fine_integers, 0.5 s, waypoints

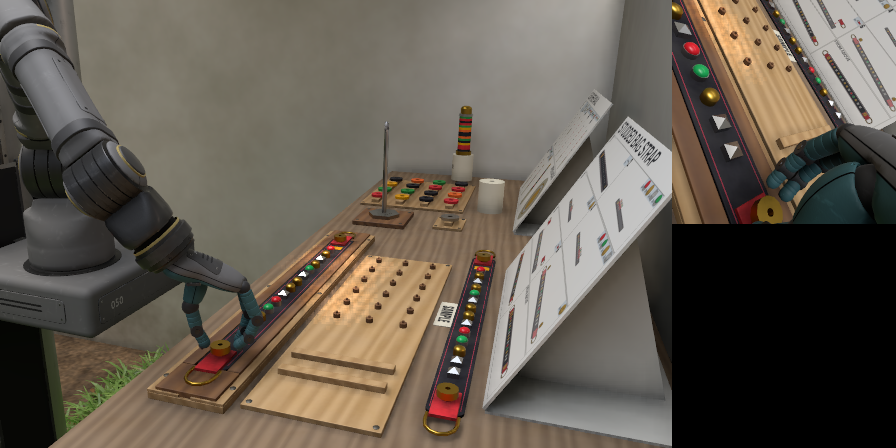R 452 -199 820, 0 0 -100, 89 46 0, 26, tips 13 20 104, 20 59 106, 6 59 105. Base. Camera 778 -741 1140, -32 91 -28, 94 33 1
45225,-19942,81957,16318,26826,-17,2581,1305,2030,10414,2027,5882,10565,574,5860,10511,0,0,0

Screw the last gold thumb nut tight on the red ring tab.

45168,-20031,81634,-1611,31360,-22,2596,1316,2005,10417,2027,5889,10563,525,5816,10513,-7,1,1
